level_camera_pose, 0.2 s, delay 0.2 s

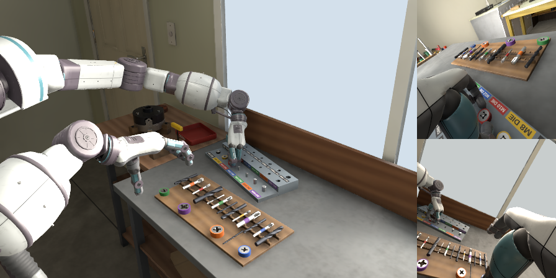R -145 508 857, 27 92 29, 83 -37 42, 119, tips 21 -14 152, 30 130 154, 6 130 154. L 53 774 1351, -12 99 -7, -9 6 99, 17, tips 24 -31 134, 26 -82 135, 9 -56 79. Base. Camera 790, -2 44 90, 100 5 0
R464627464527592529583463542119t500500500i500500500m500500500 L513694588488599493491506599017t500500500i500500500m500500500 B500500500

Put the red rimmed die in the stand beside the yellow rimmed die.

L513691588488599493491506599020t500502500i499495500m500501512
